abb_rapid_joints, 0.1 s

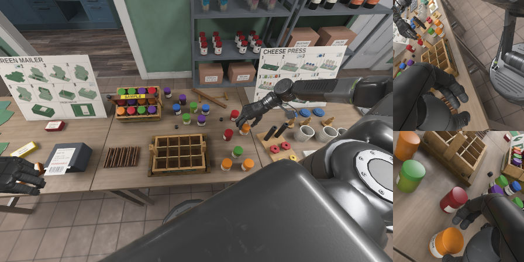R joints 92 86 -128 91 139 -49 -98, 317 -438 882, 1 3 -100, 32 95 3, 47, tips 15 16 124, 24 77 126, 6 78 125, -10 40 66, -21 39 60. L joints 113 75 -121 104 -49 77 91, 333 319 1048, 0 0 -100, 33 94 0, 10, tips 15 -34 125, 24 -60 125, 6 -59 125, -10 -40 66, -21 -39 59. Torso joints 380. Base. Head -27 56. Camera 54 -33 1460, 50 -25 -83, -45 -89 0
T_ROB_R: MoveAbsJ [92.3,86.1,-127.6,91.2,138.6,-48.8,-97.9], vmax, fine, tool0;
T_ROB_R: g_MoveTo 46.6;
T_ROB_R: Set_thumb [14.9,15.8,124.3];
T_ROB_R: Set_index [23.7,77.2,125.6];
T_ROB_R: Set_middle [6.5,77.5,125.4];
T_ROB_R: Set_ring [-9.5,39.9,65.8];
T_ROB_R: Set_little [-21.5,39.3,59.5];
T_ROB_L: MoveAbsJ [113.1,74.9,-120.6,104.5,-48.5,77.4,90.7], vmax, fine, tool0;
T_ROB_L: g_MoveTo 10.4;
T_ROB_L: Set_thumb [15.0,-33.8,124.6];
T_ROB_L: Set_index [24.0,-59.5,125.0];
T_ROB_L: Set_middle [6.1,-59.0,125.3];
T_ROB_L: Set_ring [-9.9,-40.4,65.9];
T_ROB_L: Set_little [-21.5,-39.2,59.4];
Set_torso [379.5];
Set_base [0.0,0.0,0.0];
Set_head [-27.0,56.0];

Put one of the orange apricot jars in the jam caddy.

T_ROB_R: MoveAbsJ [88.6,85.6,-125.0,90.5,139.4,-48.0,-99.1], vmax, fine, tool0;
T_ROB_R: g_MoveTo 46.7;
T_ROB_R: Set_thumb [14.2,16.1,124.3];
T_ROB_R: Set_index [23.7,77.3,125.6];
T_ROB_R: Set_middle [6.4,77.6,125.4];
T_ROB_R: Set_ring [-9.5,39.9,65.6];
T_ROB_R: Set_little [-21.3,39.4,59.5];
T_ROB_L: MoveAbsJ [113.3,74.9,-120.6,104.5,-48.5,77.6,90.9], vmax, fine, tool0;
T_ROB_L: g_MoveTo 10.3;
T_ROB_L: Set_thumb [15.0,-34.7,124.5];
T_ROB_L: Set_index [24.0,-59.6,125.0];
T_ROB_L: Set_middle [6.1,-58.9,125.3];
T_ROB_L: Set_little [-21.3,-39.2,59.3];
Set_torso [378.3];
Set_base [0.1,0.0,0.0];
